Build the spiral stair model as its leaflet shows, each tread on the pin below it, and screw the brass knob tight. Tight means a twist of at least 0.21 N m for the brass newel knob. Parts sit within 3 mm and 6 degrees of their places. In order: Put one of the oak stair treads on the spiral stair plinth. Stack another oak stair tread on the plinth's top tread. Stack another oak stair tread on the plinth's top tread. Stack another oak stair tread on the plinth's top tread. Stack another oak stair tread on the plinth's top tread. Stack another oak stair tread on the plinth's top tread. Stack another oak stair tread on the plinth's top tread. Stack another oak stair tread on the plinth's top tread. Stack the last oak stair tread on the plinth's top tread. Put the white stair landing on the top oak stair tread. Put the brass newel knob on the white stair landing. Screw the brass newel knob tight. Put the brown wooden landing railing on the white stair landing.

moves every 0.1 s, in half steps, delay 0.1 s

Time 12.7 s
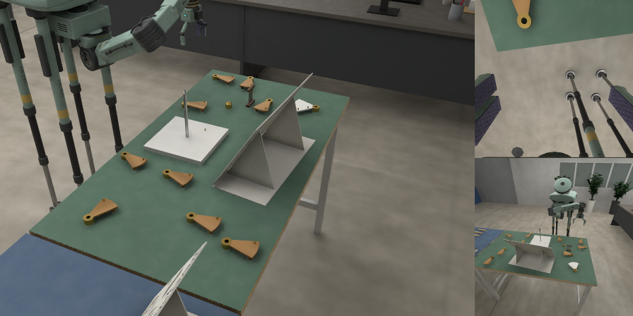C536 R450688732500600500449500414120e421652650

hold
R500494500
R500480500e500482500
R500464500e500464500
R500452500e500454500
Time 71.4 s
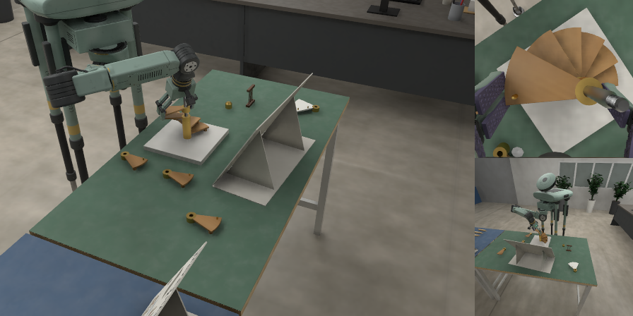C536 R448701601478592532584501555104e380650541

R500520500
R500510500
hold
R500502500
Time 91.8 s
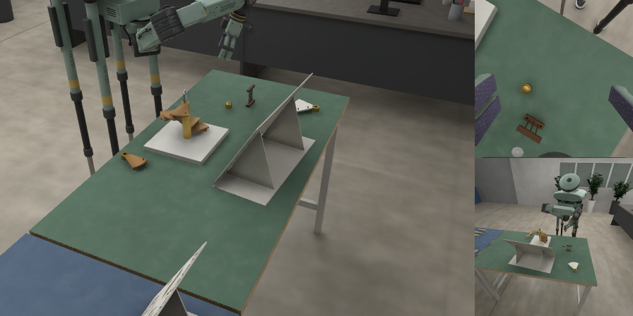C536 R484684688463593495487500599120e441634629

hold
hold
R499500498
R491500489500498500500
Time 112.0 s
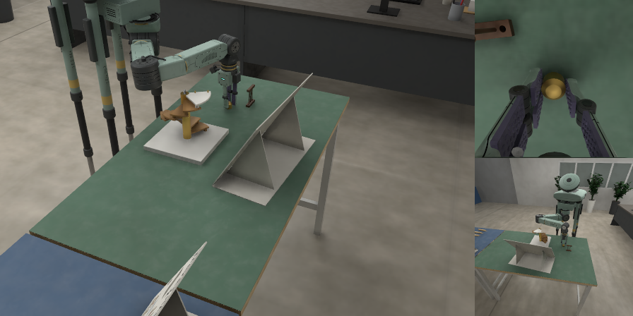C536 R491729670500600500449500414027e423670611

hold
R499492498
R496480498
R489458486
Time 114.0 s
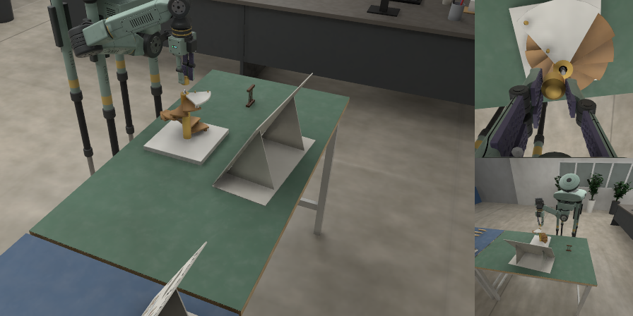C536 R455672609500600501449501414027e373646620

hold
hold
hold
R500506500e497496502
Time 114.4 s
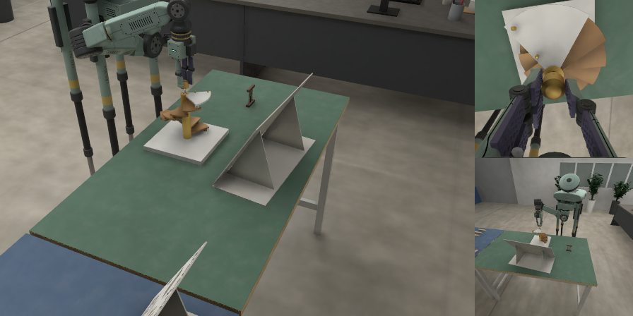C536 R455674606500600500449500414027e373647620

R501514497e493490507
R499518498e491488508
R500518500e491490508
R500516500
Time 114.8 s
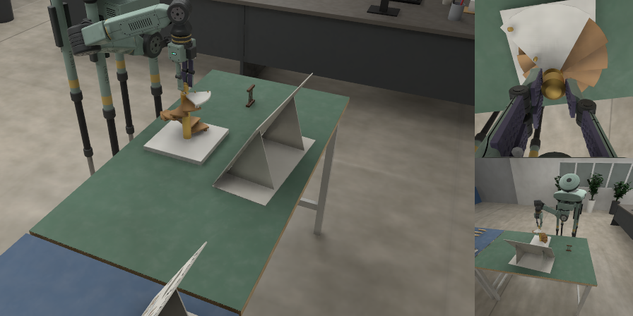C536 R455676606500600500449500414027e372646621

R500522500501508502500
R500522500501548502500
R502518499500594500500
R501502497497616499500e494470516
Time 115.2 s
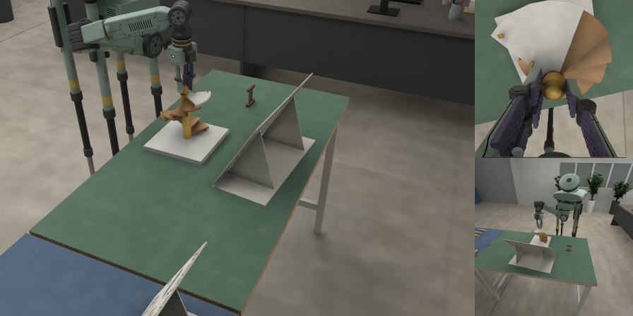C536 R455679607499600500431499428027e371644622

R501502497498622501500e498484508
R501502497498622501500e500498500
R501502497498620501500e501510494
R501502497498620501500e500500500
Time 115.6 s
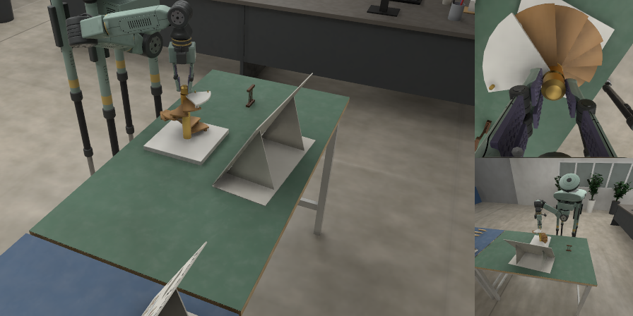C536 R455679607499600500400499507027e370641625

R502502496498622501500e501498502
R502502496498620501500e500498500
R502502496498622501500e500498500
R502502496498620501500e501504497
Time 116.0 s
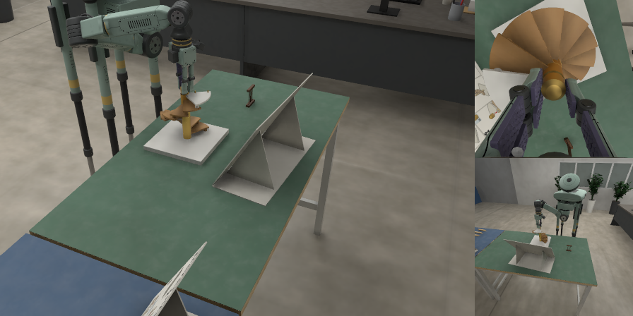C536 R455679607499600501442499582027e370641624

R502502496498622501500e500500500
R502502496497620499500e498500501
R501502494497618499500e501506497
R501502494498620501500e498498501
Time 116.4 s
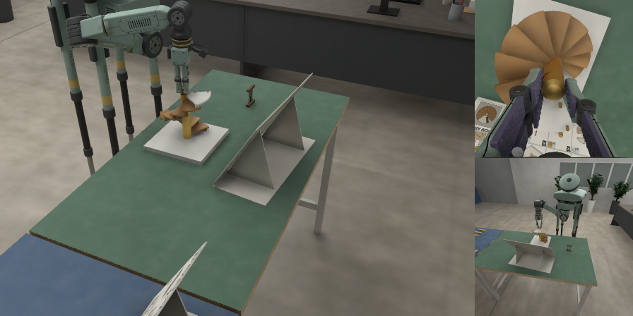C536 R455679607499600501526499597027e370641624

R501502494498622501500e500498500
R501502494498620501500e500502500
R500502496497622502500e499498503
R500502496497622502500e502500499
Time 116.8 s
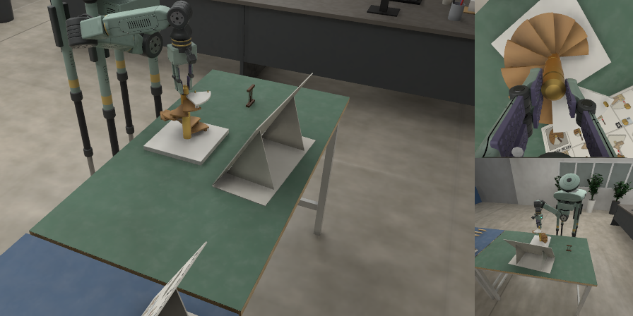C536 R455679607500600501591499542027e370641624

R500502496497622502500e502500499
R500502496498620501500e503496501
R500502496498620501500e503502498
R500502496499622503500e503494501
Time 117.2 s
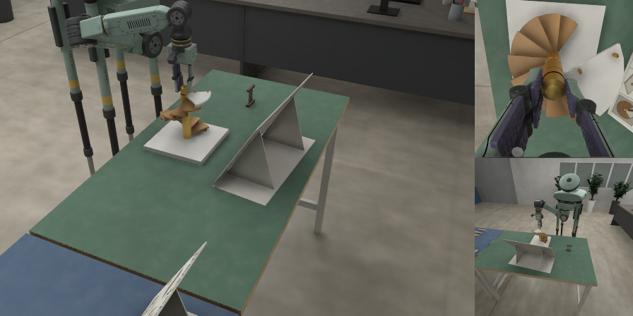C536 R455679607500600500590500456027e370641625

R500502496499622503500e503496501
R501502497498622501500e501496502
R501502497498610501500e501498502
R501502497500570500500
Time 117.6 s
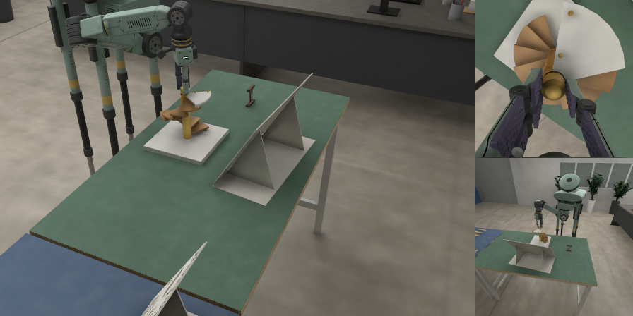C536 R455679607500600500523500403027e370640625

hold
R501502497500506500500
hold
R501502497500500500500
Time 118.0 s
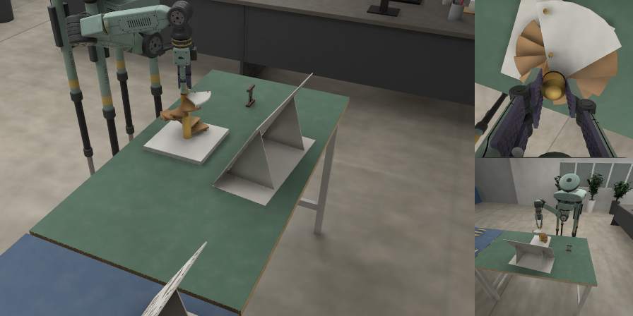C536 R455679607500600500502500400027e370640625

R500500500
hold
hold
hold
R500500500500500500510
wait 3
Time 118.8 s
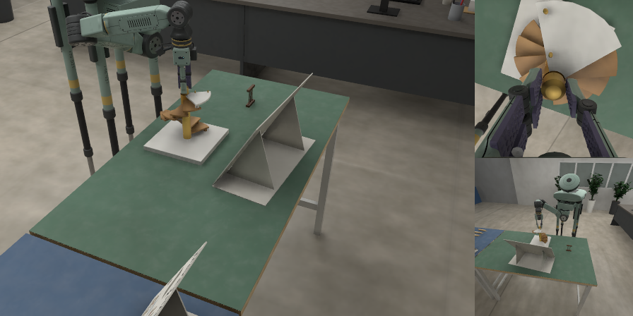C536 R455679607500600500502500400031e370639625

R500500500500496500500
R502500499500460500500
R501498497500412500500
R499496498500384500500e505532482
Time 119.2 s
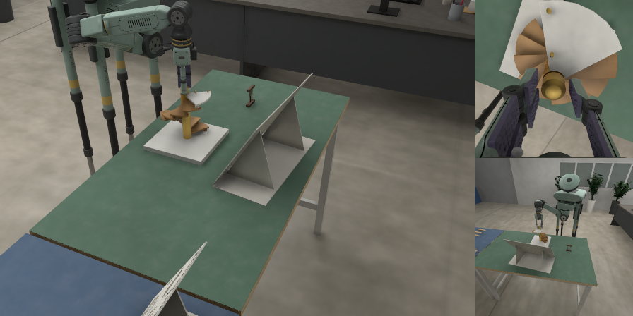C536 R455679607500600500513500401037e370641625

R500496500502380499500e504522488
R501498502500380500500e503512493
R500500500500382500500e501506497
R500500500500380500500e499494503
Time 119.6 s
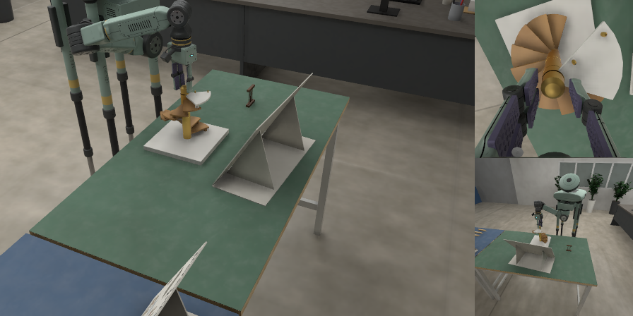C536 R455678606500600500584500446037e371646622

R500500500500376500500e499496503
R500500500500378500500e500502500
R500500500500380500500e500500500
R500500500499378498500e500500500
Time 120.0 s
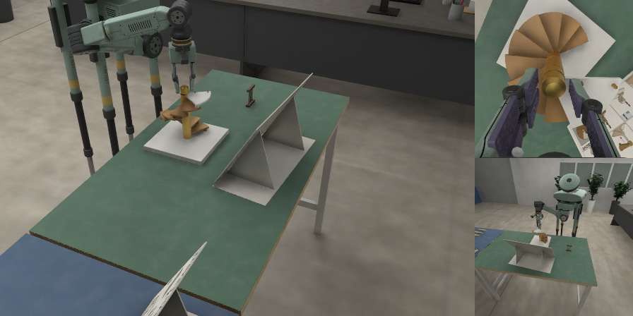C536 R455679606500600500595500531037e371646622

R500500500499380498500e498498501
R500500500500378500500e498498501
R500500500500380500500e503502498
R500500500500380500500e500500500
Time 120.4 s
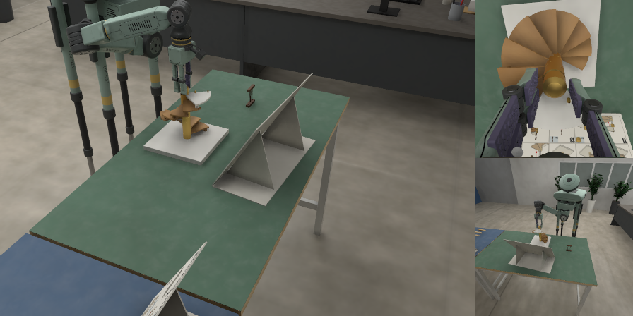C536 R455678606500600500536500593037e371646622

R500500500500378500500e499494503
R500500500500380500500e500498500
R500500500500378500500e500500500
R500500500500380500500e501506497
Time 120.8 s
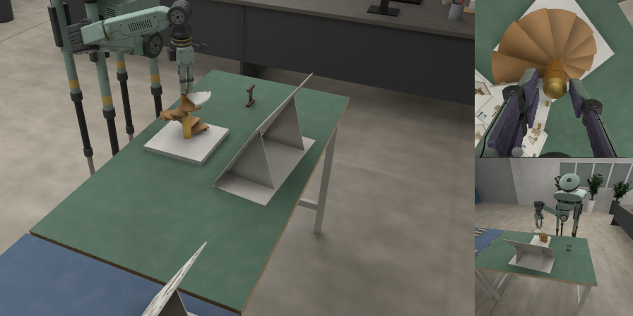C536 R455678606500600500450500587037e371645622

R500500500500378500500e500500500
R500500500500378500500e501506497
R500500500500380500500e500502500
R500500500500380500500e498492504
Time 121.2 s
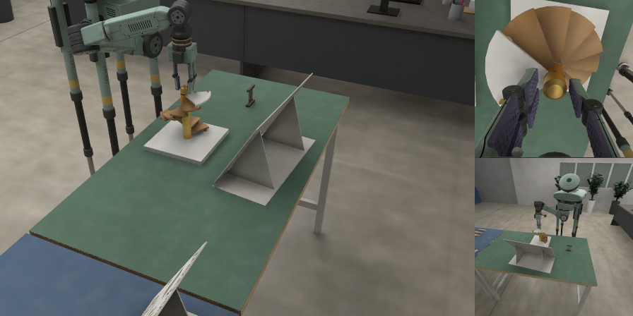C536 R455678606500600500401500516037e371646622

R500500500500378500500e498498501
R500500500500380500500e498500501
R500500500500384500479
R500498500500418500500e503518491
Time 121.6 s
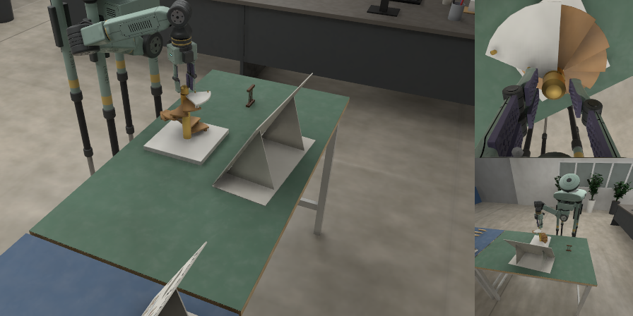C536 R455679606500600500426500433037e371646622

R500500500500468500500
hold
R499500498500500500500
hold
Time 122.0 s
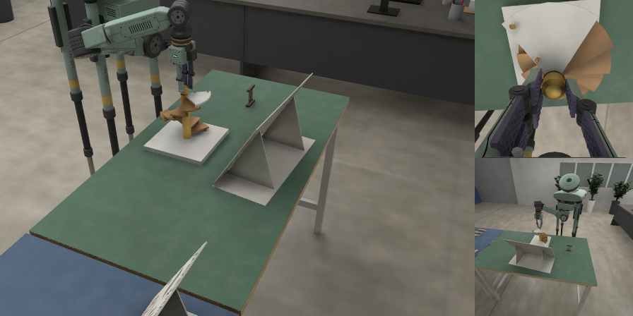C536 R455678606500600500454500411027e372648621

R500500500500504500500
R500500500500540500500
R500502500500588500500
R500502500500614500500e489452526
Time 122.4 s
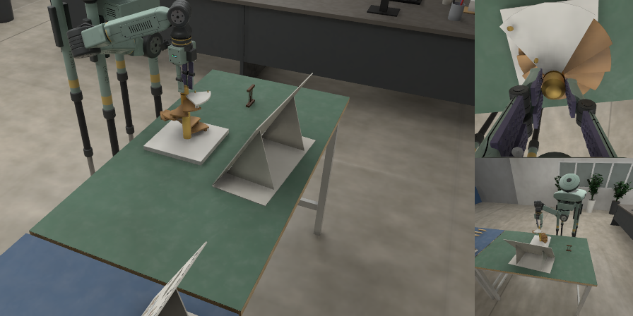C536 R455678606500600500445500417027e371647621

R500502500500620500500e494472516
R500502500500620500500e499492506
R500502500500618500500e501496502
R500502500500620500500e499504498
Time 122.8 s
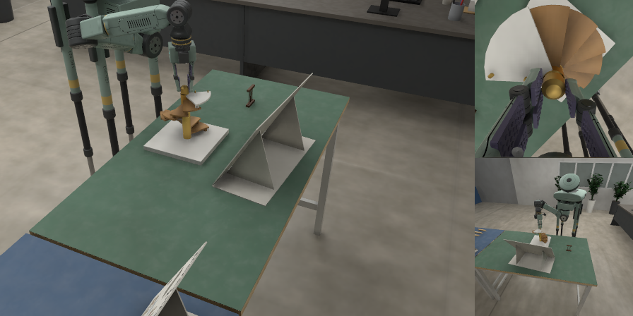C536 R455678606500600500401500488027e370641624

R502502499500620500500e502502499
R502502499500622500500e502500499
R502502499500622500500e501504497
R502502499500622500500e502500499
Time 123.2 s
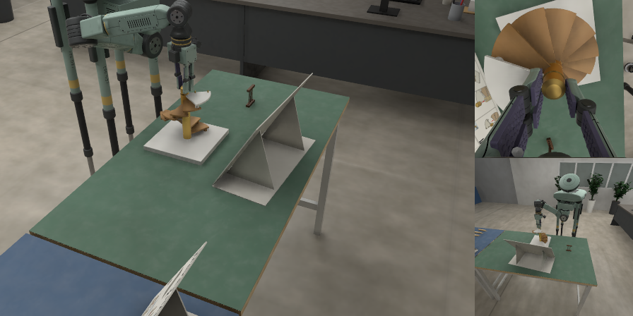C536 R455678607500600500427500569027e370641625

R503502498500622500500e500500500
R503500498500624500500e502502499
R503500498499618498500e500500500
R503500498499622498500e500500500
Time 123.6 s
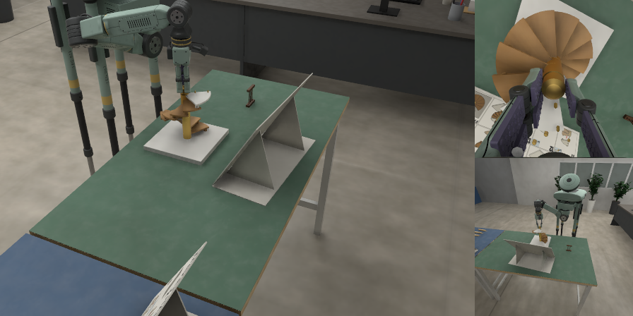C536 R455678607499600501508499600027e370641624

R502500496497620499500e500500500
R502500496498622501500e500500500
R502502496498622501500e502502499
R502502496498622501500e503496501
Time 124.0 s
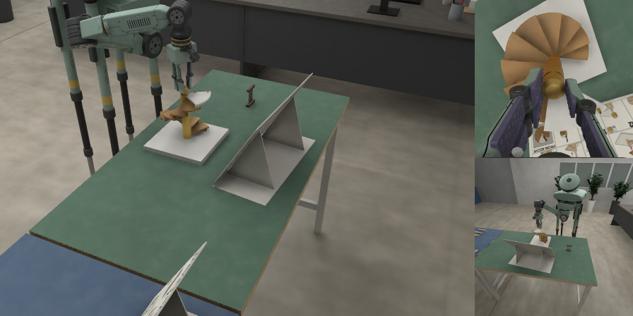C536 R455679607500600501583500557027e370641625

R502502496498622501500e500498500
R501502494498622501500e501504497
R500502496498622501500e501498502
R500502496498624501500e500500500
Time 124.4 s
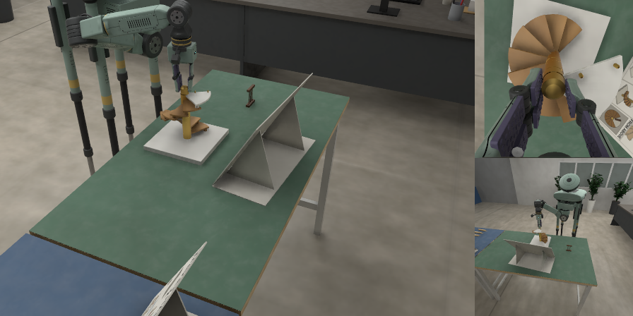C536 R455679607500600501596500472027e370641624

R500502496500622500500e501496502
R500502496500620500500e500500500
R501502497500616500500e502502499
R499502498501580502500e502506496
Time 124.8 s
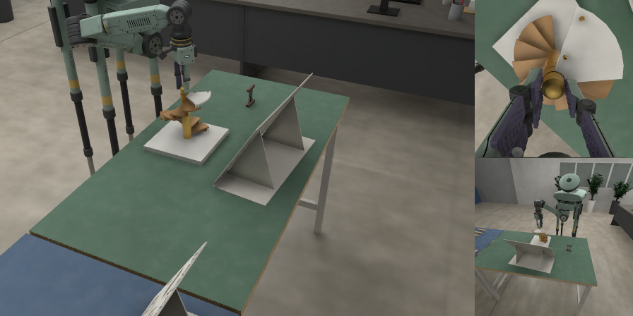C536 R456679607501600500537500407027e370641625

R499500498501536502500
hold
R499500498500500500500
R499500498500498500510
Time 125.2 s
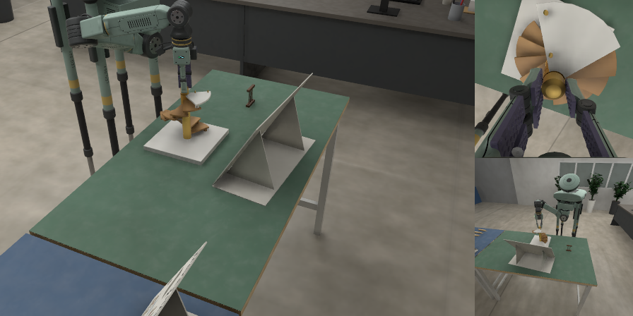C536 R455679607500600500502500400027e370641625

R499500498500500500509
R499500498500500500500
hold
R500500500500496500500
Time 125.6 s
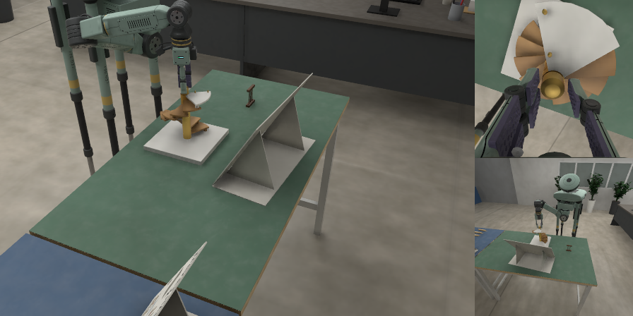C536 R455679606500600500502500400036e370641625

R500500500500460500500
R500500500500412500500e502514492
R503500501500386500500
R501498502500380500500e507520488
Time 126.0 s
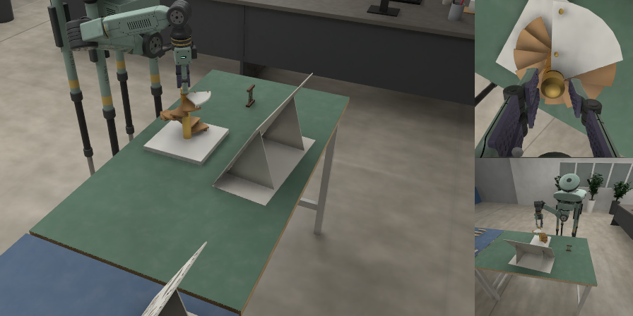C536 R455679606500600500532500405036e370643624

R501500502500378500500e505512492
R500500500500378500500e500500500
R500500500500380500500e502506496
R500500500500382500500e500500500
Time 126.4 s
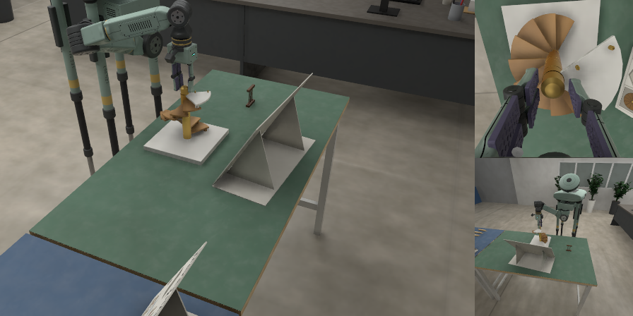C536 R456678607500600500594500466036e371646622

R500500500499378498500e498494504
R500500500499376498500e498500501
R500500500500378500500e500498500
R500500500500378500500e502506496
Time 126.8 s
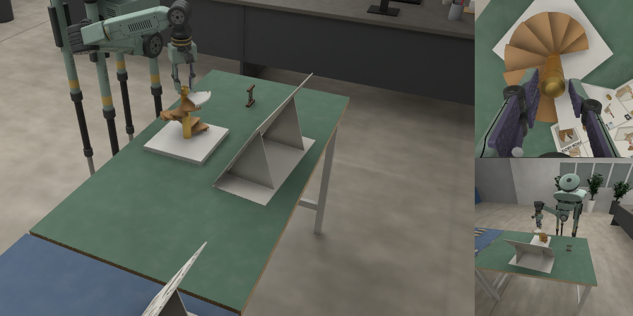C536 R455678607500600500586500551036e371646622

R500500500500380500500e500500500
R500500500500380500500e499490506
R500500500500380500500e500500500
R500500500500378500500e500500500
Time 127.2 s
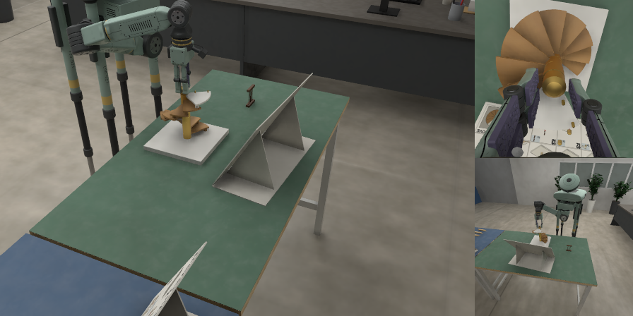C536 R456679607500600500515500599036e371645622

R500500500500380500500e501504497
R500498500500380500500e500500500
R500500500500380500500e498500501
R499500498500380500500e500502500
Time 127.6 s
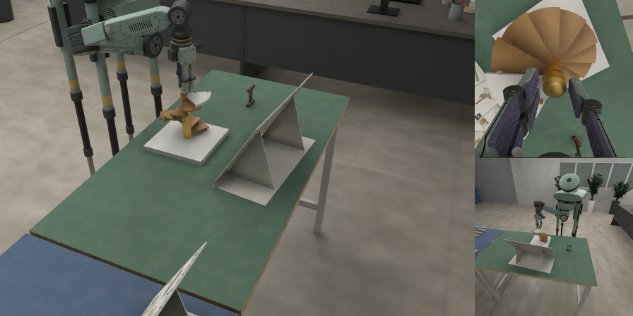C536 R456678607500600500432500573036e371646622

R500500500500378500500e497498502
R500500500500380500500e498498501
R500500500500382500500e499502498
R500500500500378500500e498500501
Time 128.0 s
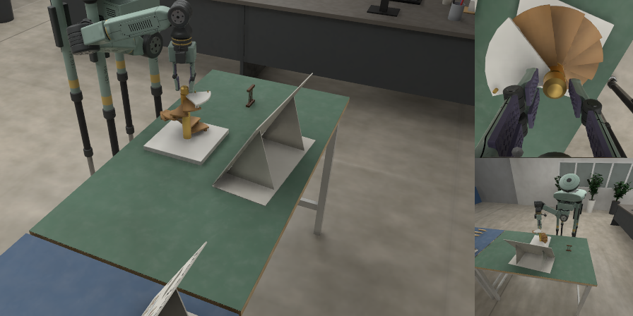C536 R455678607500600500400500494036e371646622

R500500500500378500500e501506497
R500500500500382500480
R502500499500418500500
R500502500500466500500
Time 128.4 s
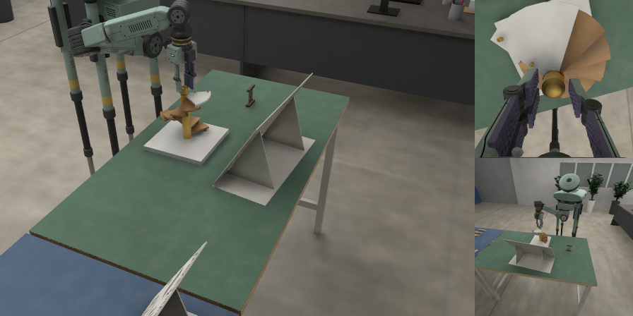C536 R455678607500600500442500419035e372648620

hold
hold
hold
R498500501500504500500
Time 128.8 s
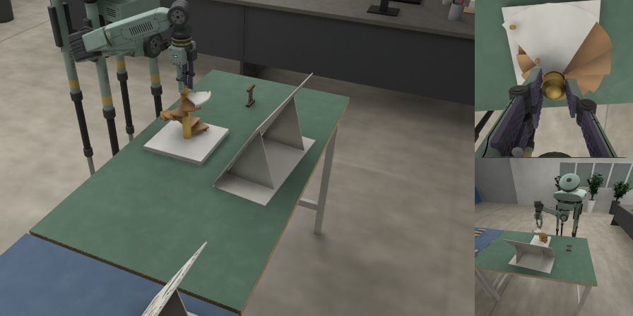C536 R456678606500600500455500411027e372651619

R498500501500540500500
R498500501501588502500e490460521
R498500501501616502500
R500500500500620500500
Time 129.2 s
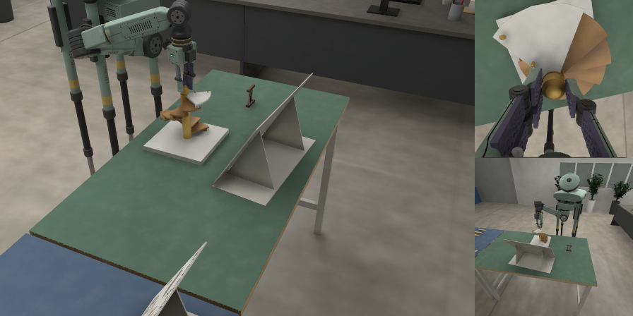C536 R456678606500600500430500429027e371647621

R501500502500624500500e494474513
R501500502500624500500e500496500
R501500502500620500500e502500499
R501500502500622500500e503500501
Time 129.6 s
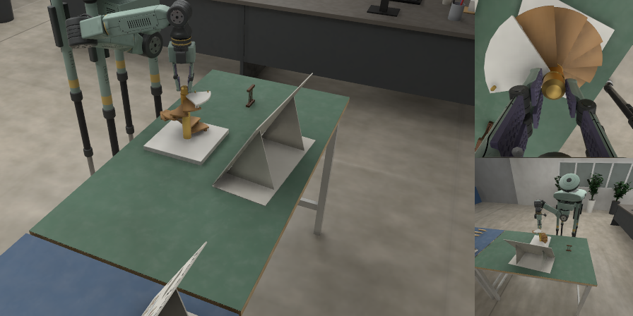C536 R455679606500600500400500509027e370641624

R503500501500622500500e502502499
R503500501502620499500e502500499
R504500500502620499500e502500499
R504500500500620500500e502500499
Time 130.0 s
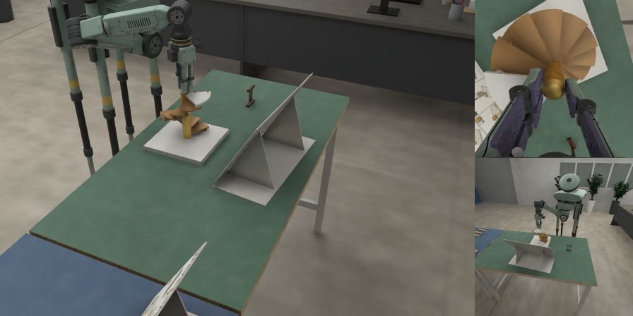C536 R455679606499600500445500584027e370641625

R504500500500620500500e503496501
R506500498499620498500e501504497
R506500498499620498500e500500500
R505500497497620499500e500500500
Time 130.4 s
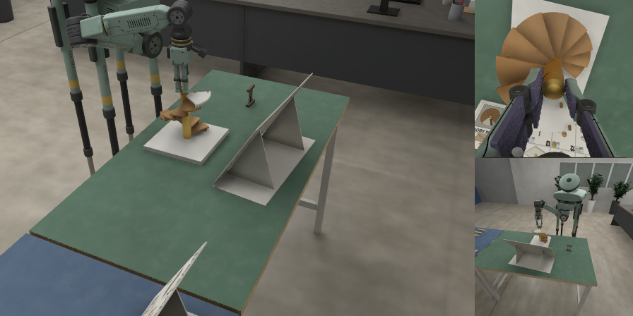C536 R455679607499600501531499595027e370641624

R505500497497620499500e501506497
R504500495497622499500e499496503
R504500495497622499500e499496503
R502500496497622499500e501504497
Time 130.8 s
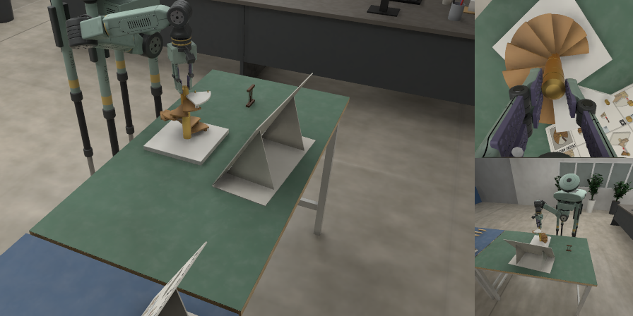C536 R455679607500600501593500537027e370641625

R502500496500622500500e498498501
R501500494500622500500e500498500
R501500494498622501500e501496502
R500500496498620501500e504498500
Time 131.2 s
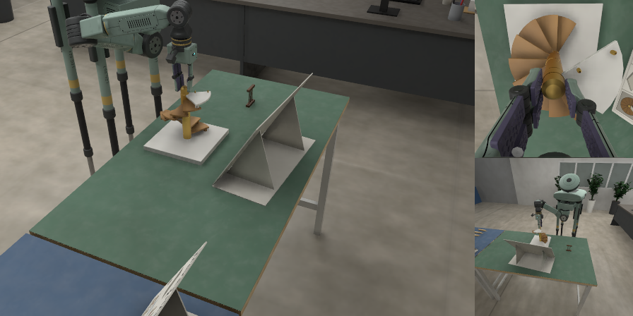C536 R456679607500600501587500450027e370641625

R500500496500620500500e500500500
R499500498500618500510e500500500
R499500498500582500509e502502499
R499500498500536500500
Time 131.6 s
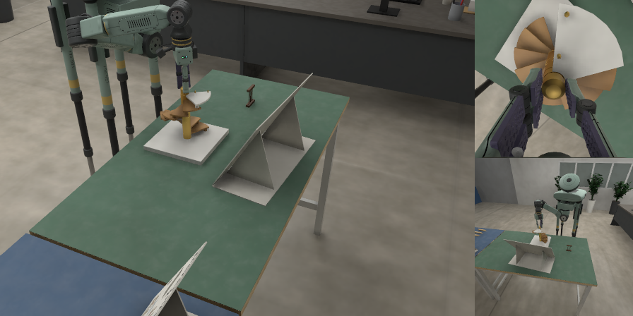C536 R456679607501600500528500404027e370641625

hold
R500500500500498500500
R500500500500466500500
R500500500500426500500e506520487
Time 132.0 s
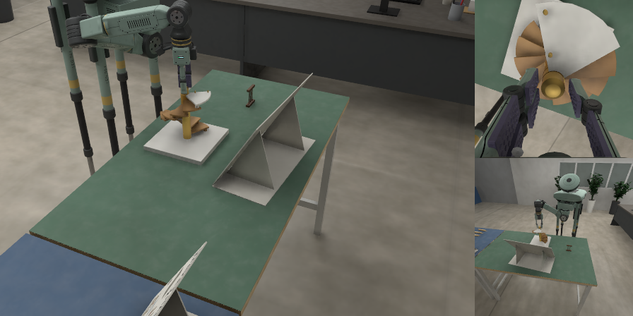C536 R455679607500600500502500400036e370641625

R502500499500402500500e505512492
R500500500500396500500
R500500500500398500500e505518490
R500500500500400500500e504508495
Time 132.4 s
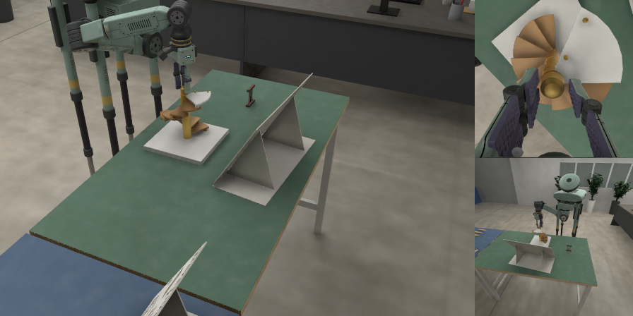C536 R455679606500600500561500421036e371645623

R500500500498398501500e502502499
R500500500498400501500e500500500
R500500500500400500500e500500500
R500500500500400500500e500500500
